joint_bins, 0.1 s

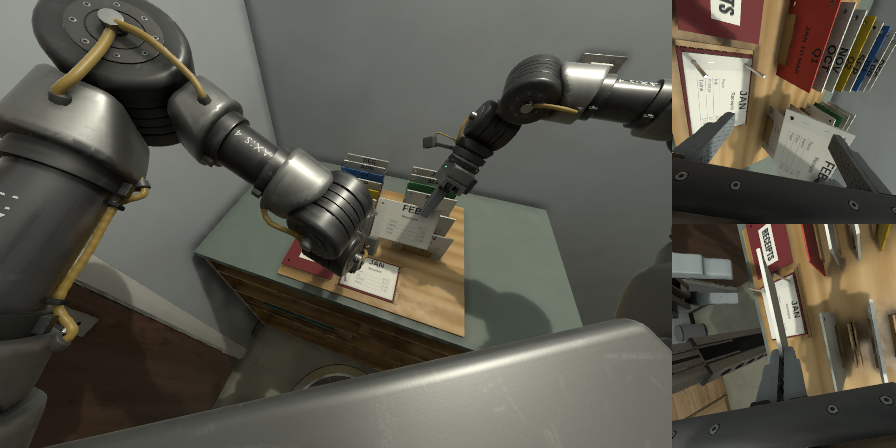R joints 111 56 -110 110 -66 38 93, 440 -290 214, -22 48 -85, 77 -44 -46, 3. L joints 112 -15 -110 121 -59 -37 -79, 414 -139 180, 51 -46 -73, 64 -37 68, 110. Torso joints 801. Base. Camera 125 -14 611, 62 -11 -78, -18 -98 0

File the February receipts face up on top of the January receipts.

120 123 130 123 133 137 132 0 128 128 128 129 127 126 130 255 128 128 128 128
